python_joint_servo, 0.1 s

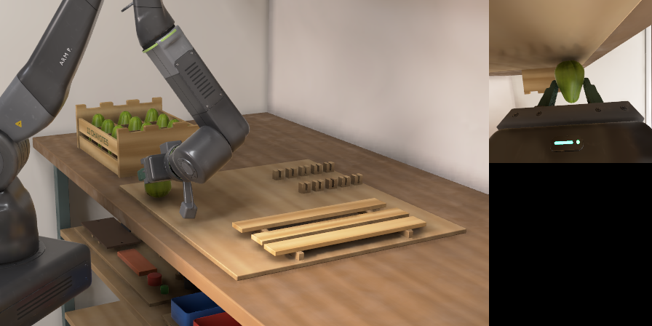R joints 63 41 104 58 85 31, 322 -179 59, 58 72 -38, -78 62 -1, 49. Torso joints 381. Camera -1004 -939 505, 88 38 -27, 40 -92 1
arm.servo_j([1.101, 0.711, 1.822, 1.008, 1.478, 0.542])
arm.gripper.move(0.049)
torso.move(0.381)

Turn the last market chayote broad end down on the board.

arm.servo_j([1.099, 0.715, 1.821, 1.007, 1.481, 0.539])
arm.gripper.move(0.065)
